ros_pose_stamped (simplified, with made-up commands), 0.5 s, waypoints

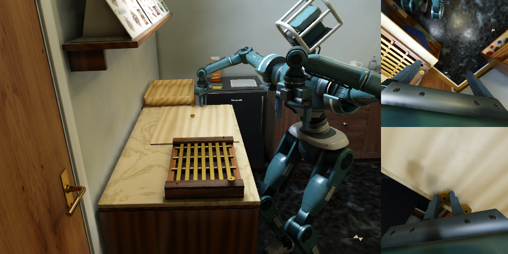R 168 -720 24, 1 0 -100, 95 32 0, 25. L 410 281 300, -1 0 -100, 0 100 0, 110. Base. Camera 1159 986 708, -43 -81 -39, -88 48 -4
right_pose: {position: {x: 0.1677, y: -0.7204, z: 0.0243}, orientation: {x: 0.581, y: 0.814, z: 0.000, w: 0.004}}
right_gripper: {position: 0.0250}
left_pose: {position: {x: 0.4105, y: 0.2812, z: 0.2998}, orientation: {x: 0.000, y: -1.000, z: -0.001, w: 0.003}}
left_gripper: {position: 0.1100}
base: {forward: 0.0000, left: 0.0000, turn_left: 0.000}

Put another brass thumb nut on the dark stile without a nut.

right_pose: {position: {x: 0.1751, y: -0.7117, z: 0.1154}, orientation: {x: 0.556, y: 0.831, z: 0.001, w: 0.001}}
right_gripper: {position: 0.0000}
left_pose: {position: {x: 0.4105, y: 0.2812, z: 0.3000}, orientation: {x: 0.000, y: -1.000, z: -0.001, w: 0.003}}
